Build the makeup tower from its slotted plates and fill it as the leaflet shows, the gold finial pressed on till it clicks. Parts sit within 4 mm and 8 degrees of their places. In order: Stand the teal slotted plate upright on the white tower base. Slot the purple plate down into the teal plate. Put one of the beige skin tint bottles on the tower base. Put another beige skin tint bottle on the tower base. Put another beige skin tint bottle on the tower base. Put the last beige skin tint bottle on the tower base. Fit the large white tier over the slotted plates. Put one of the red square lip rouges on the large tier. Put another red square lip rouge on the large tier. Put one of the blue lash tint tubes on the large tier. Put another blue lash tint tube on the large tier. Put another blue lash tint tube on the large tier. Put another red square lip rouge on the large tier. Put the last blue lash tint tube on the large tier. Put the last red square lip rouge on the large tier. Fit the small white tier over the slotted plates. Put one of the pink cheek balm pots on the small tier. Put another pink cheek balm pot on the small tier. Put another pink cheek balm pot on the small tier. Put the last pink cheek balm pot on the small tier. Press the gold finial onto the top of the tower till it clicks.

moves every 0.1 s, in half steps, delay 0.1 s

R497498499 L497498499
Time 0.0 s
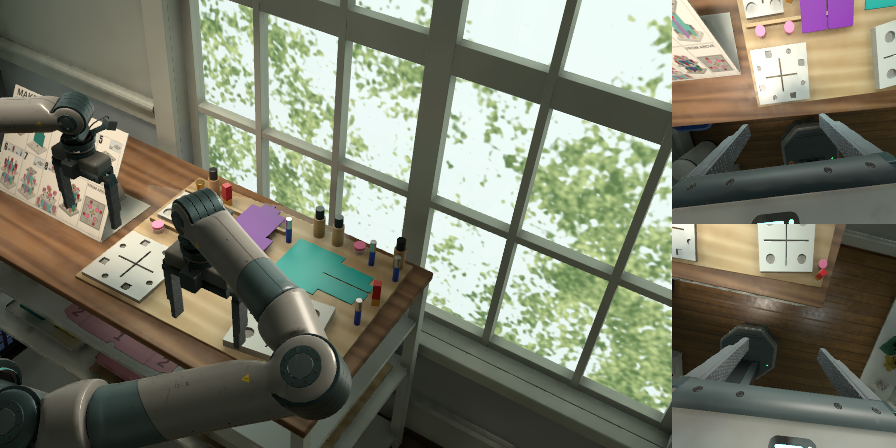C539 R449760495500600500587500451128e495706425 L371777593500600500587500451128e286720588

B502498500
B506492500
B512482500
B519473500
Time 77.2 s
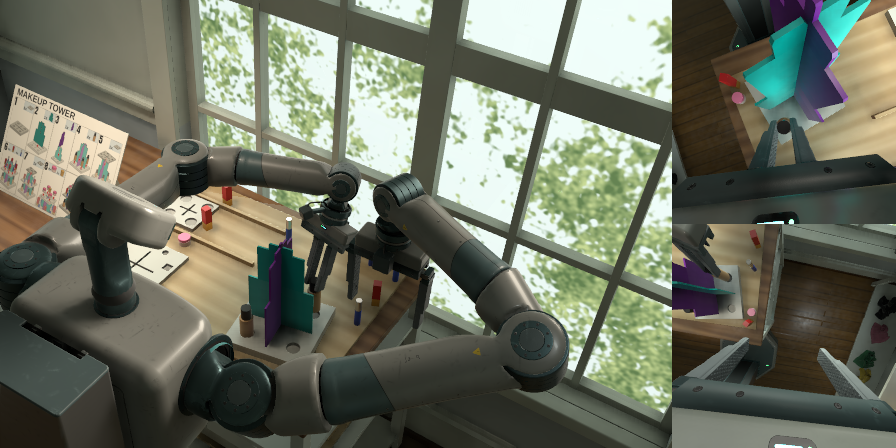C539 R530760510500600500586500450128e575706440 L497807572480596479429500570023e425741591

L497512499
hold
hold
hold
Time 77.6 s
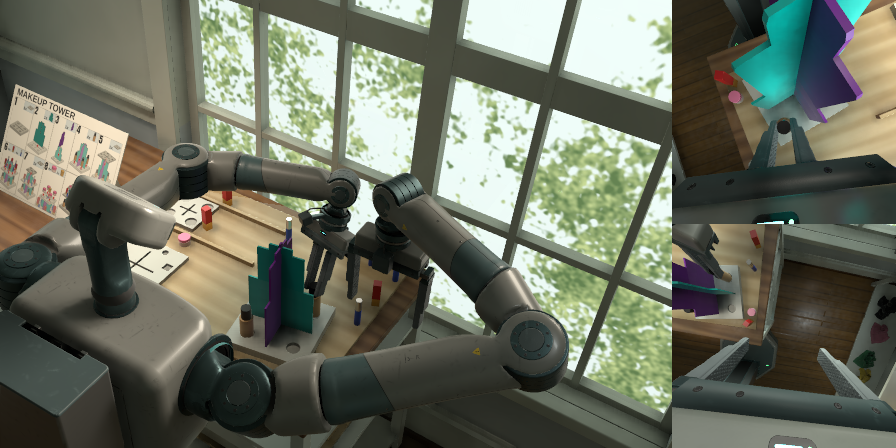C539 R530760510500600500586500450128e575706440 L497811572480596479429500571023e425743591

hold
hold
hold
L496498501
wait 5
L497500502
L497504502
L498508504
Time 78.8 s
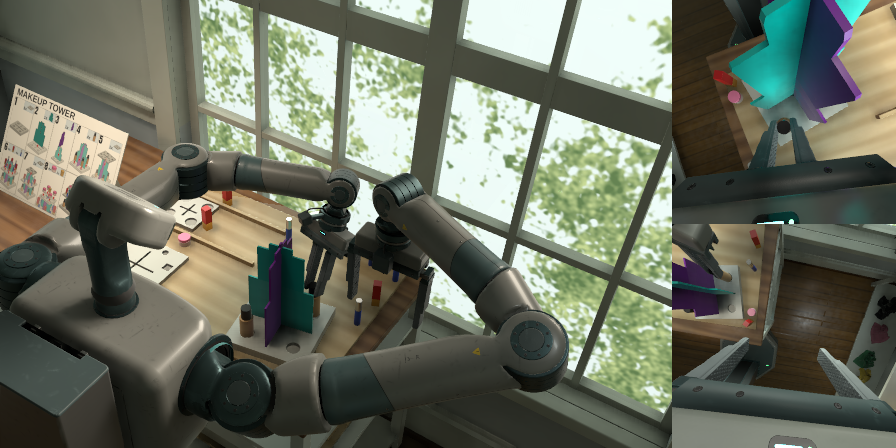C539 R530760510500600500586500450128e575706440 L496811572480596479429500570023e425743591

L497510502
L498510501
L497510499
L497510499
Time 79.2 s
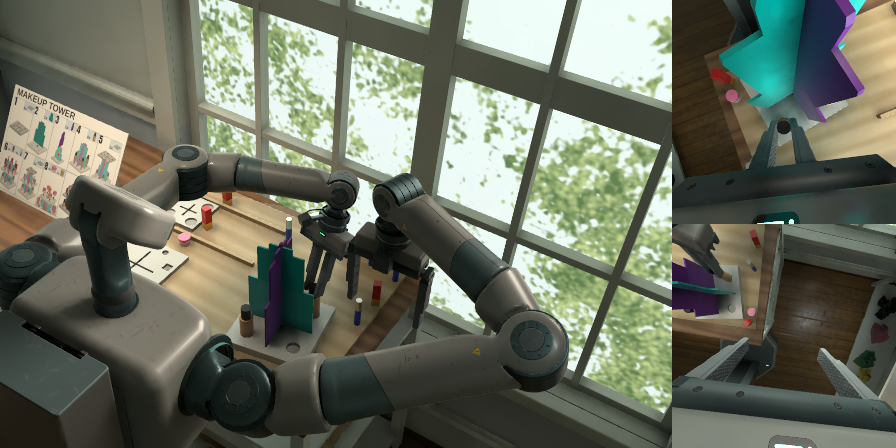C539 R530760510500600500586500450128e575706440 L496812572480596479429500570023e425744591

L497510499
L497508499
hold
hold
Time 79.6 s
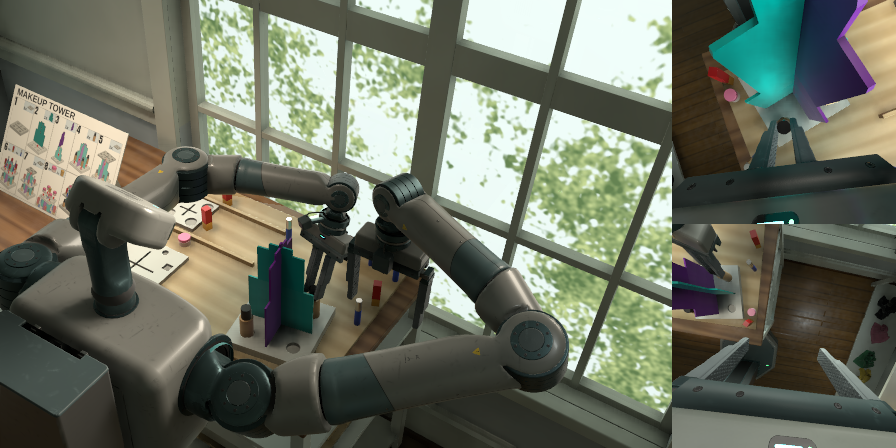C539 R530760510500600500586500450128e575706440 L496814573480596479429500570023e425745591

hold
hold
R497498499500500500460 L497500499500500500521
R497498499500500500460
R497498499500500500460
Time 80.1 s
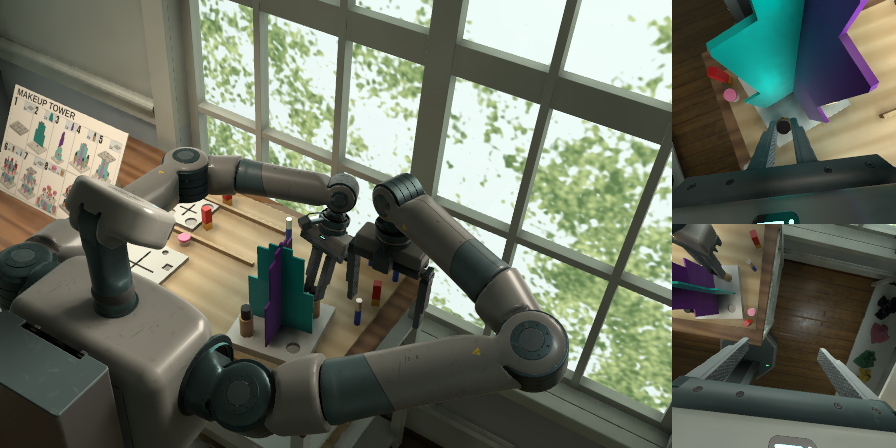C539 R530760510500600500586500450117e575706440 L496814573480596479429500570040e425745591

R497498499500500500460
R496498498500500500466
hold
R496498501
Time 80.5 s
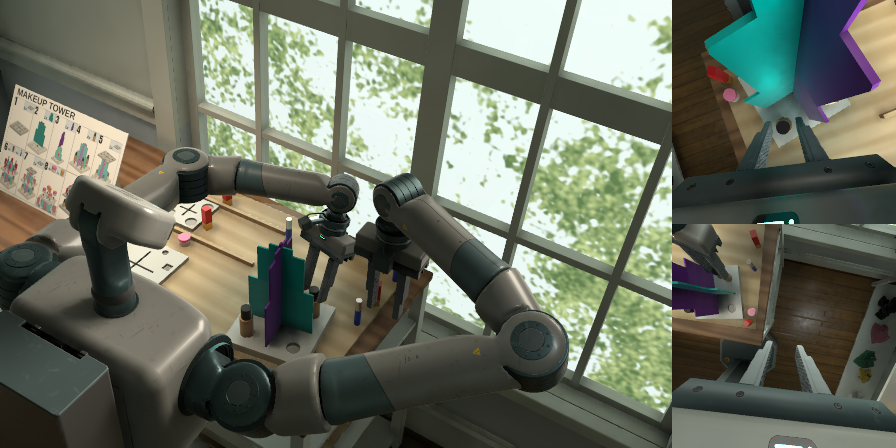C539 R530760510500600500586500450043e575707440 L496815573480596479429500570044e425745591

R499504517 L501482502
R505514540502500499500 L504462507
R511526574503500498500 L504440521500498500500
R517536602505500497500e496502577 L499432539500494500500
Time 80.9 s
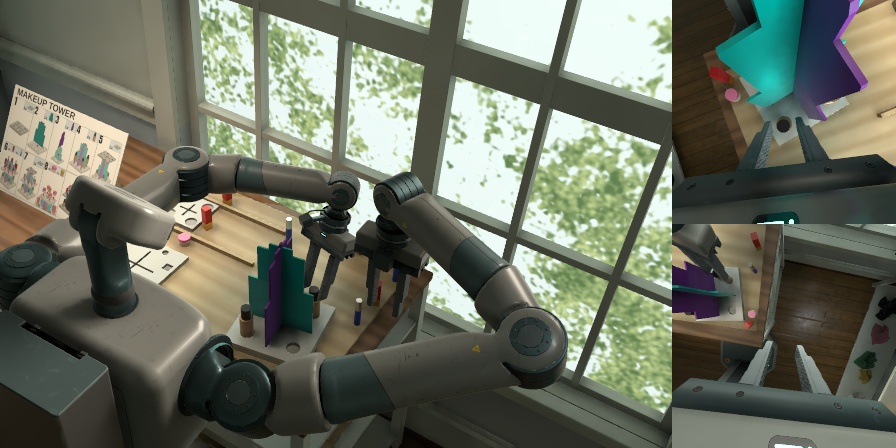C539 R531761514500600500586500450043e575707441 L497812573480596479429500570044e425744591

R518544622505500497500e492504594 L485444568502486499500
R521548633507500496500e490508600 L466464597503476498500
R520550635507500496500e486514603 L443484610505470497500
R521550637508500494500e483520605 L425494612507464496500
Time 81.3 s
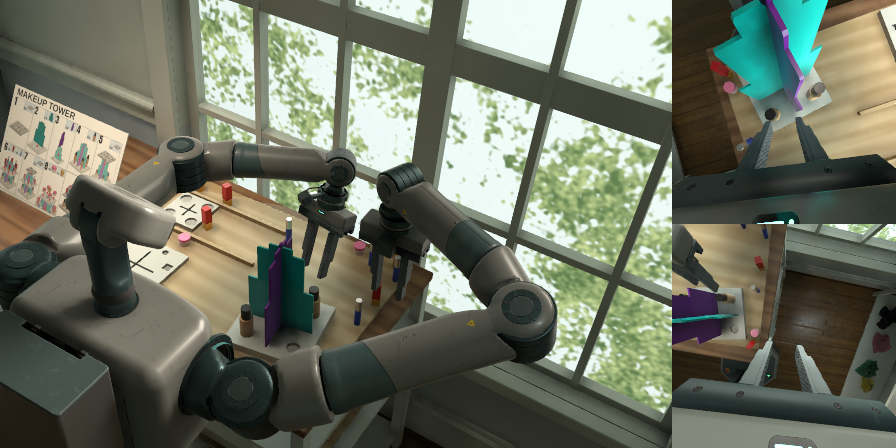C539 R534768532501600502586500450043e574707455 L495804584482596479424500564044e423739593

R522550639e478522605 L404498594507462496500
R522550639508500494500e474524606 L387498575507462496500e370496550
R524550638508500494500e470526606 L373498551508462497500e358496546
R522550639e467532603 L364498530506464498500e351496539
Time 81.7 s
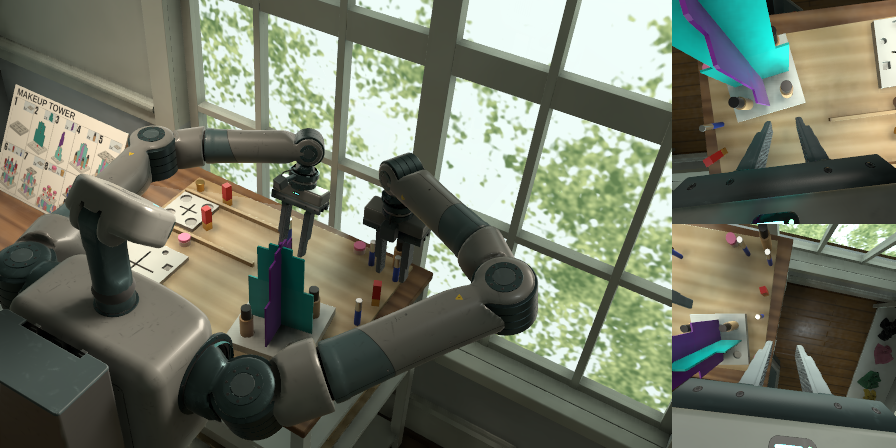C539 R538777554503600505586500450043e571710471 L480804599489597479412500548044e406738600

R523550636508500494500e463534604 L358498514507464500500
R524550638509500496500e457534605 L359498507504466499500
R524550638508500494500 L356498504504466499500
R524550638508500494500 L358498503504466499500
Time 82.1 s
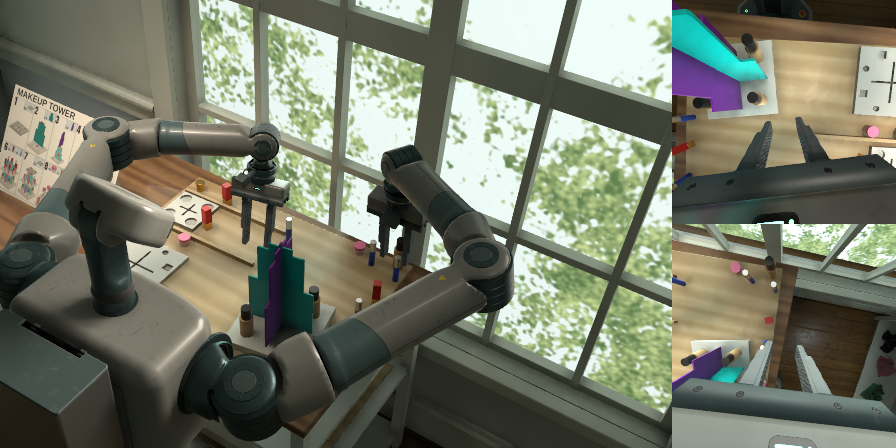C539 R542785576505600508586500450043e566714487 L459804602494598481404499529044e381737606

R524548638508500494500 L357500501506466501500
R524550638508500494500 L357500501506466501500
R524548638509500496500 L358498503506466501500e353500477
R524550638509498496500 L358498503504466499500e355498469
